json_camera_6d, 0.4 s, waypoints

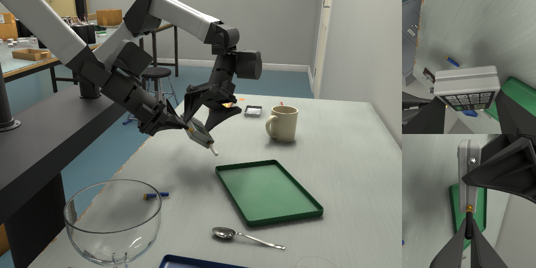R -50 -24 849, 76 54 35, 64 -71 -28, 8. L -15 -20 929, -29 91 -31, 71 42 57, 65. Camera 448, 0 -92 -38
{"right": {"position": [-0.050, -0.024, 0.849], "rotation": [-0.101, -0.438, 0.893, 0.642, -0.715, -0.278], "gripper": 0.008}, "left": {"position": [-0.015, -0.020, 0.929], "rotation": [-0.641, 0.055, 0.765, 0.710, 0.419, 0.565], "gripper": 0.065}}

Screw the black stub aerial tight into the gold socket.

{"right": {"position": [-0.049, -0.025, 0.849], "rotation": [0.000, -0.535, 0.845, 0.676, -0.622, -0.394], "gripper": 0.004}, "left": {"position": [-0.015, -0.020, 0.929], "rotation": [-0.644, 0.055, 0.763, 0.710, 0.415, 0.569], "gripper": 0.054}}
